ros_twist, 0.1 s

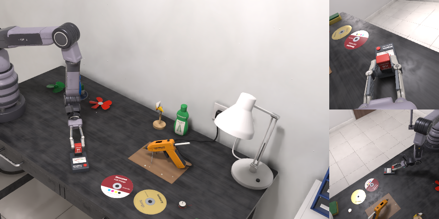R 342 -340 66, 12 -87 -49, -99 -13 0, 25. Camera 380 -1561 1060, 20 81 -55, 98 -17 10

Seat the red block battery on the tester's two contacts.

twist: {linear: {x: 0.000, y: 0.000, z: -0.012}, angular: {x: 0.00, y: 0.00, z: 0.00}}
gripper: {position: 0.013}
